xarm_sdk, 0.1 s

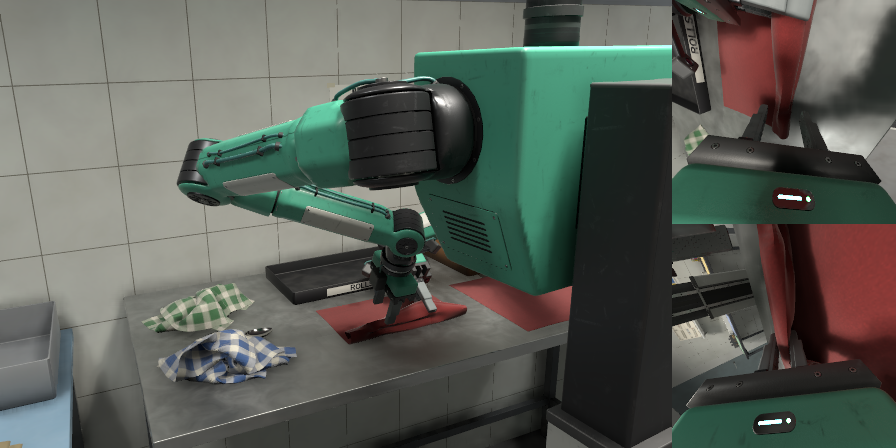R 424 -97 33, -82 8 -56, 56 -5 -83, 15. L 412 30 72, 41 -5 -91, -91 9 -41, 48. Base. Camera -508 642 567, 85 -46 -27, -48 -87 -3
right.set_servo_cartesian([424.1, -97.0, 32.9, -124.3, -0.2, 84.8])
right.set_gripper_position(117)
left.set_servo_cartesian([412.2, 30.0, 71.5, -155.5, -0.3, -95.7])
left.set_gripper_position(368)
base.move(0.0, 0.0, 0.0)

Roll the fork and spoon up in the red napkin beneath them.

right.set_servo_cartesian([424.2, -96.9, 33.1, -124.5, -0.2, 84.8])
right.set_gripper_position(96)
left.set_servo_cartesian([409.7, 29.7, 65.7, -148.4, -0.6, -95.7])
